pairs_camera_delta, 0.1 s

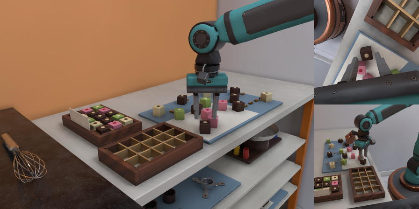R 143 30 803, 3 94 34, -100 0 7, 41. Camera 371, -3 -94 -34

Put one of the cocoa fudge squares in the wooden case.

position x=+0 y=+12 z=+5 rotation rx=+0.0 ry=+0.5 rz=+0.1
